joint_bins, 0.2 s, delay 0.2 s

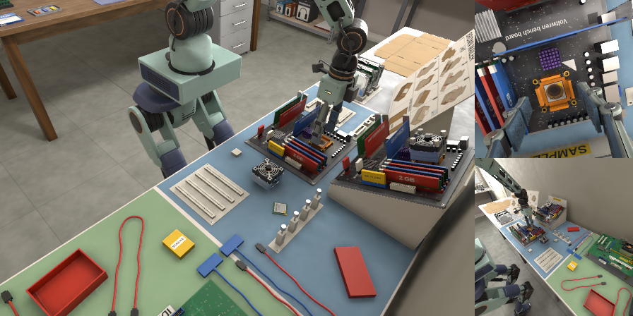R joints 0 30 17 110 -13 42 25, 479 110 63, 0 -1 -100, 0 100 -1, 67. Torso joints 312. Base. Camera 771 -612 630, -47 55 -69, 73 68 5

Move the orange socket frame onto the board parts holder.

127 129 127 128 127 126 129 124 128 128 128 128
